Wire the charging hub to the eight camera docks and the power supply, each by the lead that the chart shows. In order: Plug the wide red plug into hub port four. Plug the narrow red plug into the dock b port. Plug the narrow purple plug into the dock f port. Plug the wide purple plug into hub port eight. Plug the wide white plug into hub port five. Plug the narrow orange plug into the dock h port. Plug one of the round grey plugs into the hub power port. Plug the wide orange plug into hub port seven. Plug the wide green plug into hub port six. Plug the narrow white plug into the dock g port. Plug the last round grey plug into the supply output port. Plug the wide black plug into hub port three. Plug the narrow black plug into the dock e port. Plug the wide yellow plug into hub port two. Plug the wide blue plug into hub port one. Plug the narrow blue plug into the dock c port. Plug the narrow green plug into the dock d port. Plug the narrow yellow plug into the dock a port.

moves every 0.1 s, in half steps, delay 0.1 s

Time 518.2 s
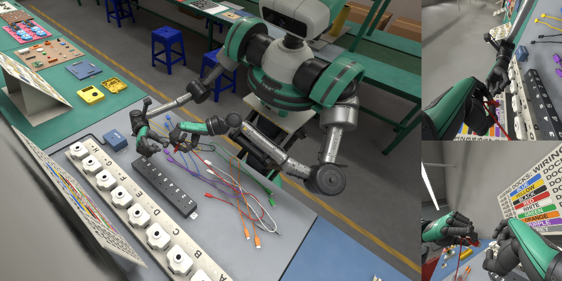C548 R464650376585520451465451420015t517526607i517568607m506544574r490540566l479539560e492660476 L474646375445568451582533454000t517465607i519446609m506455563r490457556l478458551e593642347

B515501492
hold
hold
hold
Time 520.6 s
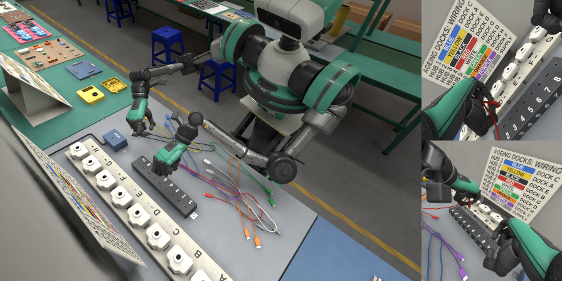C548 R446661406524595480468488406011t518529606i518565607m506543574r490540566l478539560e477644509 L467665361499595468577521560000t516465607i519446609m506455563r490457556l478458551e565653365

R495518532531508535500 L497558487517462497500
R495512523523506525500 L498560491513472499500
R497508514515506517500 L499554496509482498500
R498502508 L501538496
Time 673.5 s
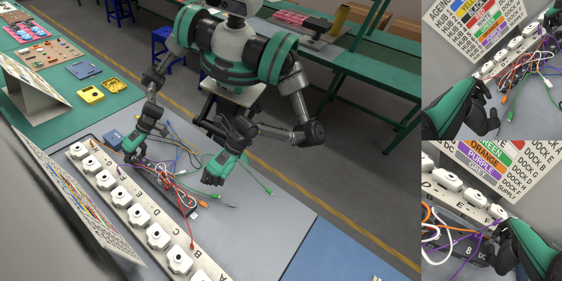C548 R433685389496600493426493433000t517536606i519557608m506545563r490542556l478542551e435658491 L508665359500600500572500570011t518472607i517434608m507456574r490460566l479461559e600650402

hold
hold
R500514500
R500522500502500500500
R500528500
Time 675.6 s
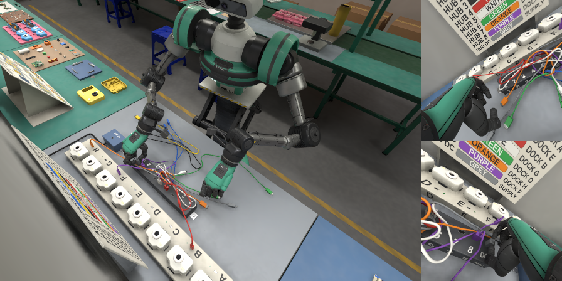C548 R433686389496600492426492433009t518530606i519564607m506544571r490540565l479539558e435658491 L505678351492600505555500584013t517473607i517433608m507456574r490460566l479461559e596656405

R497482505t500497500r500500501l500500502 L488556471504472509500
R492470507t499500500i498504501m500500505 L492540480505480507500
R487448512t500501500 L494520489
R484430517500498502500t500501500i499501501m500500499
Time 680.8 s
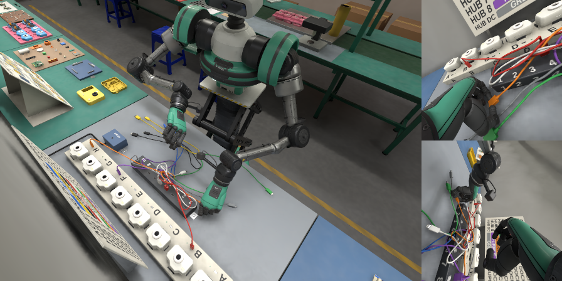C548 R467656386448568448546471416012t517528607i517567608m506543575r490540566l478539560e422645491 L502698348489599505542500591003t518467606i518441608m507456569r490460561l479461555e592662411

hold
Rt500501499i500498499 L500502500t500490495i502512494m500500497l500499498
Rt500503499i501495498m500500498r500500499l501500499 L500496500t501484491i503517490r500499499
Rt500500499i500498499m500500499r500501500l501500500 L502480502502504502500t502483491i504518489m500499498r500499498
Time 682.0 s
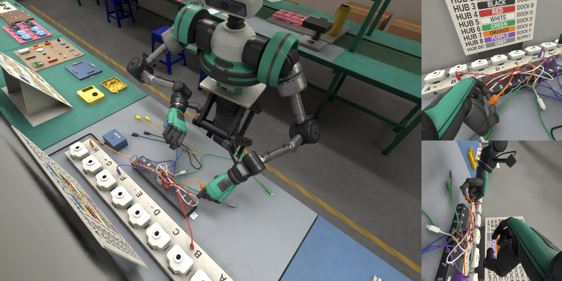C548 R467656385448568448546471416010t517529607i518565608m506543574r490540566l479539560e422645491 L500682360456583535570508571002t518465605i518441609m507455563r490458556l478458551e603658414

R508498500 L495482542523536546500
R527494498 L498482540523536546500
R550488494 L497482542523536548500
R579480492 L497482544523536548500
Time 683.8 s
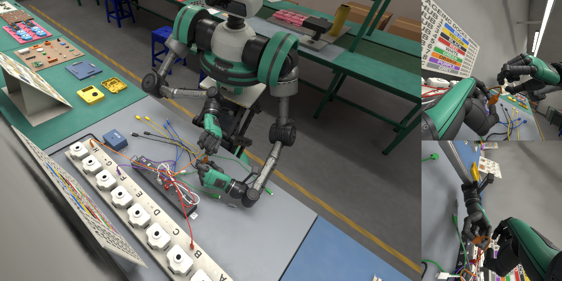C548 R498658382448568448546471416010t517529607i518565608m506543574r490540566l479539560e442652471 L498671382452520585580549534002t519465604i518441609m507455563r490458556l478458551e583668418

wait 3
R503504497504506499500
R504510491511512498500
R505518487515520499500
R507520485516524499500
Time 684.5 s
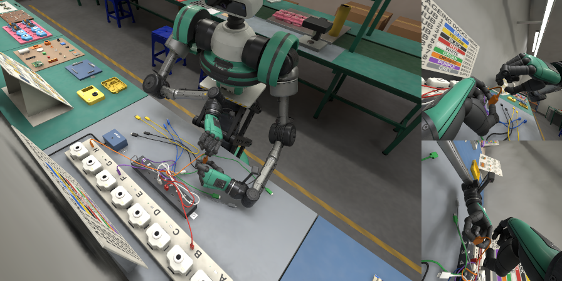C548 R499660381446571454542475413010t517529607i518565608m506543574r490540566l479539560e447653468 L498671382452520585580549534002t519465604i518441609m507455563r490458556l478458551e583668418

R509522486519526498500
R507520487517522497500
R504520491511516498500
R501520494506508499500
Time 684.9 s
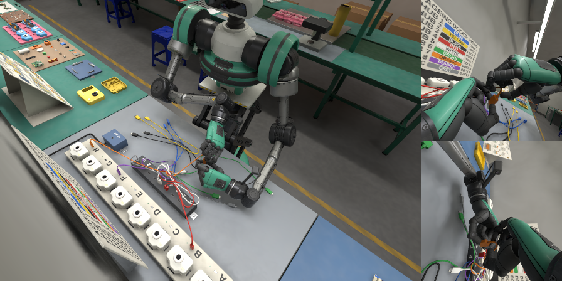C548 R500664379441575470528484405010t517529607i518565608m506543574r490540566l479539560e454653464 L498671382452520585580549534002t519465604i518441609m507455563r490458556l478458551e583668418

R500520498
R500516500
R500512500
hold
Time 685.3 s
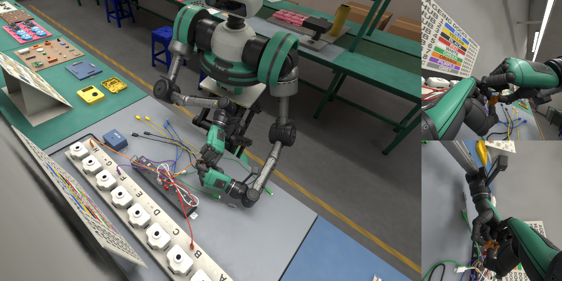C548 R500667378441576474524486404010t517529607i518565608m506543573r490540566l479539560e457653463 L498671382452520585580549534002t517465605i518441609m507455563r490458556l478458551e583668418

R500504500500500502500m499500502
hold
hold
Rt500502500i500498500
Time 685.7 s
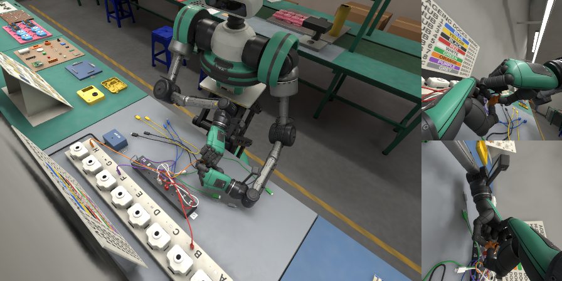C548 R500668378440576474524486404010t517529607i518565608m506543574r490540566l479539560e457653463 L498671382452520585580549534002t517465605i518441609m507455563r490458556l478458551e583668418

Rt500505500i500495500m501500500
Ri500495500
Rt500502500i500495500
Rt500497500i501495500
Ri501495500
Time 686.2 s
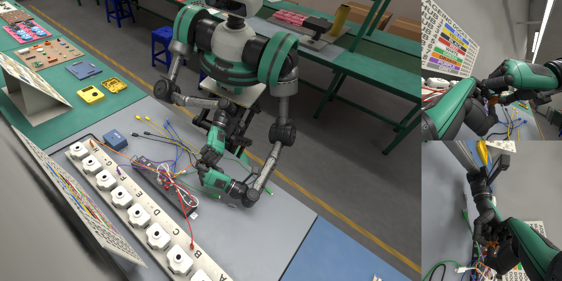C548 R500668378440576474524487404004t517532607i518559608m507543573r490540566l479539560e457653463 L498671382452520585580549534002t517465604i518441609m507455563r490458556l478458551e583668418

Ri501494500
Ri500495499
Ri500495499
Rt500501500i500499500
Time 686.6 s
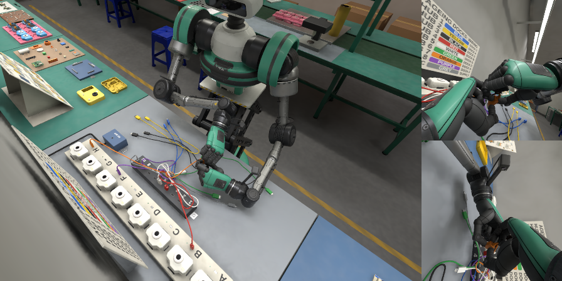C548 R500668378440576474524487404004t517529607i519553608m507543573r490540566l479539560e457653463 L498671382452520585580549534002t517465604i518441609m507455563r490458556l478458551e583668418

Rt501506497i501495497m499500500r500500499l500500499
Rt502514494i503489492m500500498r500500497l500500498
Rt502520489i504482486m500500497l500500497
Rt502522487i505479484m500500497r500500497
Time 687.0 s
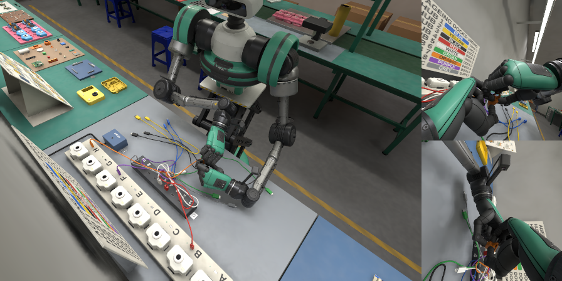C548 R500668378440576474524487404000t518532606i519552608m506543572r490540565l479539559e457653463 L498671382452520585580549534002t517465604i518441609m507455563r490458556l478458551e583668418

Rt502522486m500500497r500500497l501500497
Ri505478483m500500497r500500497
Rt502522485i505478482m500500497r500500497l501501498
Rt502523485m500500497r500500497l500500498
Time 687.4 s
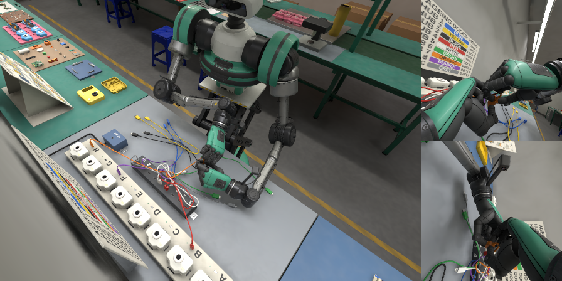C548 R500668378440576474524487404000t518534607i519553609m506544568r490540561l479539555e457653463 L498671382452520585580549534002t516465604i518441609m507455563r490458556l478458551e583668418

hold
Ri505477481m500500497r500501498l500500498
Lt503483492m500500499r500499499
Lt503487494i503515490m500500501r500500501l500500501
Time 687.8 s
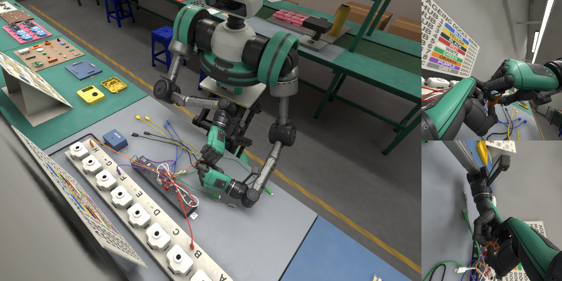C548 R500668378440576474524487404000t518534607i519553609m506544564r490541558l479540552e457653463 L498671382452520585580549534002t516465605i518441609m507455563r490457556l478458551e583668418

Rm500501498r499501499l500501499 Lt502497499i501504495m500501506r500500504l500500503
Lt501506501i499494498m500502508r500502509l500501505
Lt501508502i498492499m500500506r500502507l501502506
Rr500501499l500501499 Lt501509503i499492500m499500506
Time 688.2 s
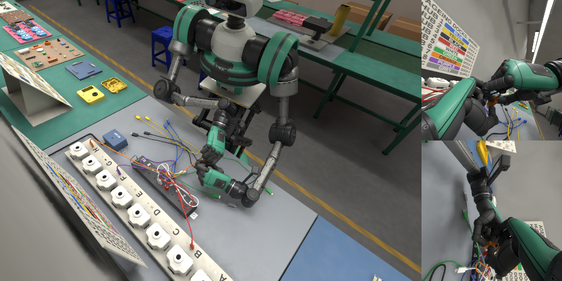C548 R500668378440576474524487404000t517534607i519553609m506545563r490541557l478541551e457653463 L498671382452520585580549534006t517469605i518438607m507457570r490459563l478459555e583668418

Lt500505501i499496501r500500502l501501503
Lt500501499i500499500m500500502
Lt500499499r500500501
hold
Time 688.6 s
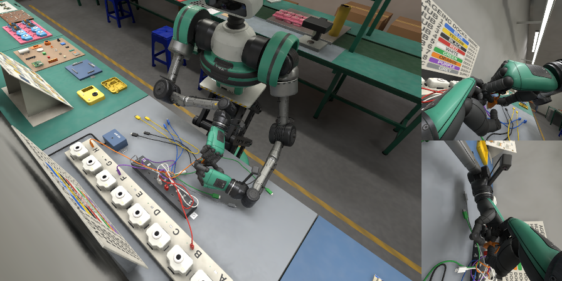C548 R500668378440576474524487404000t517534607i519553610m506545563r490542556l478542551e457654463 L498671382452520585580549534015t517475606i517432608m506457574r490459566l479461559e583668418

hold
L500500500
L501500496
L506504483
L511506468
L516508454
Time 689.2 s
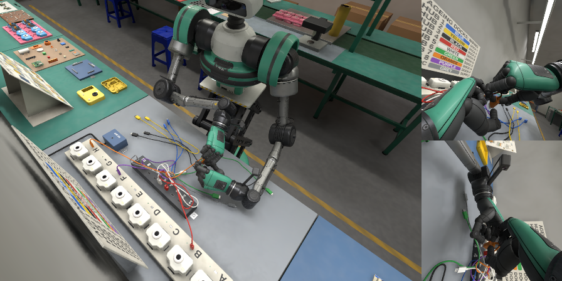C548 R500668378440576474524486404000t517534607i519553610m506545563r490542556l478542551e457654463 L499672380452520585580549534015t517474606i517432608m506457574r490460566l479461559e583668417

L517508450
L513506466
L505504485
L500500498
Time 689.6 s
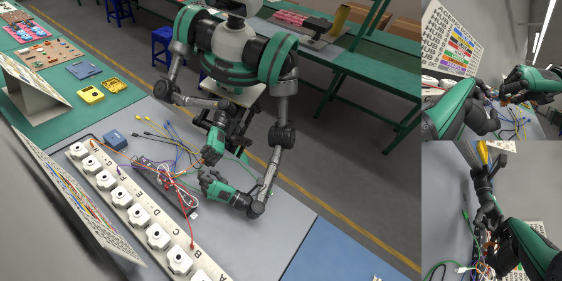C548 R500668378440576474524487404000t517534607i519553610m506545562r490542556l478542551e457654463 L501673372452520585580549534015t517474606i517432608m506457574r490460566l479461559e580665411

hold
hold
R503500505 L506498501
R506502511 L514496501
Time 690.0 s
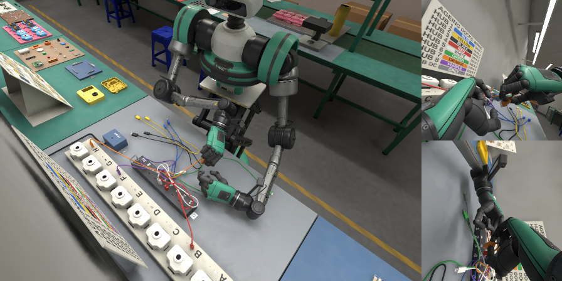C548 R500668378440576474524487404000t517534607i519553610m506545563r490542556l478542551e457654463 L502673372452520585580549534015t517474606i517432608m506457574r490460566l479461559e580664411

R512502521 L527494500
R515504528 L537490500
R518504530e501504504 L543488499
R518504532 L541488501
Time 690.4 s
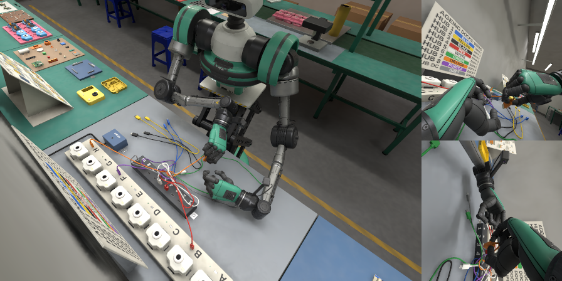C548 R502669383440576474524486404000t517534607i519553610m506545563r490542556l478542551e457655465 L508672372452520585580549534015t517474606i517432608m506457574r490460566l479461559e584664412

R518504532 L531490500
R518506530 L520496500
R513504523 L510498500
R509500516
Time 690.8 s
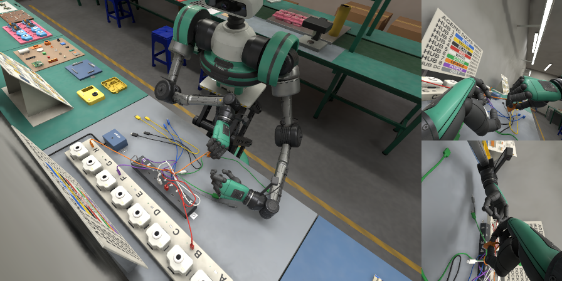C548 R506670388440576474524486404000t517534607i519553610m506545563r490542556l478542551e457656466 L513670371452520585580549534015t517474606i517432608m506457574r490460566l479461559e587664413

hold
hold
hold
hold
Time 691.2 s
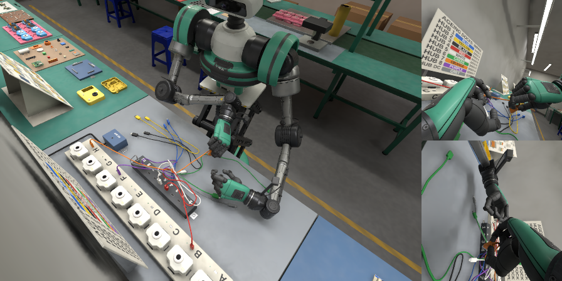C548 R506670390440576474524486404000t517534607i519553610m506545563r490542556l478542551e458657466 L513670371452520585580549534015t517474606i517432608m506457574r490460566l479461559e587664413

hold
R498500508
R494500517
R489500530
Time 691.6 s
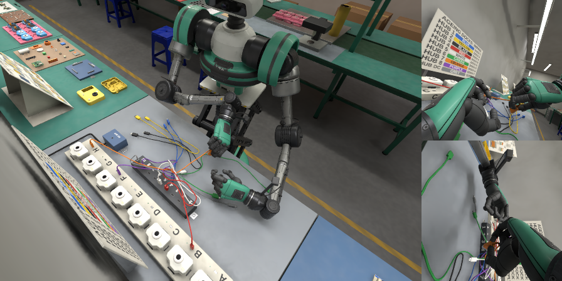C548 R506670391440576474524487404000t517534607i519553610m506545563r490542556l478542551e457657466 L513670371452520585580549534015t517474606i517432608m506457574r490460566l479461559e587664413

R483500541
R479500551
R476500554
R477502552e467504528
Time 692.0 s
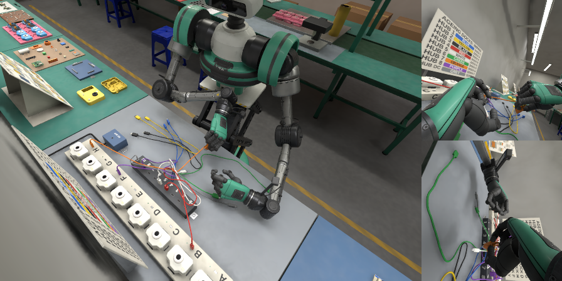C548 R502670399440576474524486404000t517534607i519553610m506545563r490542556l478542551e453658471 L513670371452520585580549534015t517474606i517432608m506457574r490460566l479461559e587664413

R477502548
R475502542
R473502539 L500498500
R472500535
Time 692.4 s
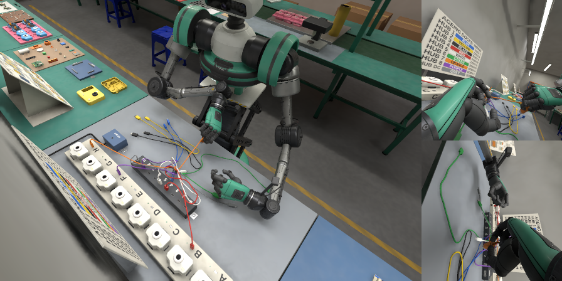C548 R497671409440576474525486404000t517534607i519553610m506545562r490542556l478542551e445659479 L513670371452520585580549534015t517474606i517432608m506457574r490460566l479461559e587664413

R473500531
R480500524
R488500516
R496500507
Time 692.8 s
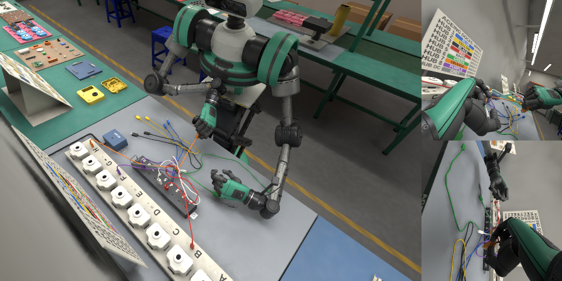C548 R493671414440576474524486404000t517534607i519553610m506545562r490542556l478542551e441659483 L513670371452520585580549534015t517474606i517432608m506457574r490460566l479461559e587664413

hold
hold
hold
hold
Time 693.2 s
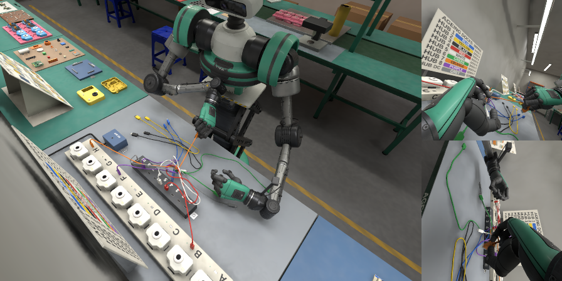C548 R492671414440576474524487404000t517534607i519553610m506545562r490542556l478542551e441659484 L513670371452520585580549534015t517474606i517432608m506457574r490460566l479461559e587664413

hold
hold
hold
hold
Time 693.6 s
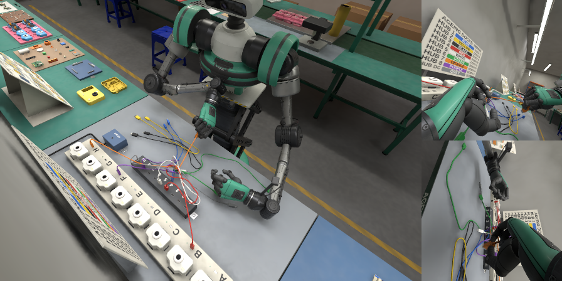C548 R492671414440576474524487404000t517534607i519553610m506545562r490542556l478542551e441659484 L513670371452520585580549534015t517474606i517432608m506457574r490460566l479461559e587664413

hold
hold
hold
hold
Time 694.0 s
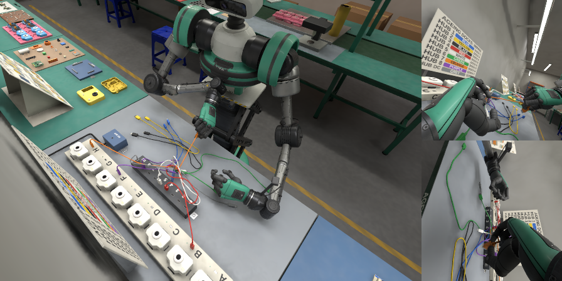C548 R492671414440576474524487404000t517534607i519553610m506545562r490542556l478542551e441659484 L513670371452520585580549534015t517474606i517432608m506457574r490460566l479461559e587664413

hold
hold
hold
hold
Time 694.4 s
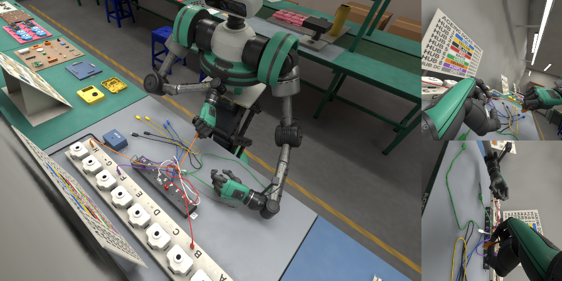C548 R492671414440576474524487404000t517534607i519553610m506545562r490542556l478542551e441659484 L513670371452520585580549534015t517474606i517432608m506457574r490460566l479461559e587664413

hold
hold
hold
hold
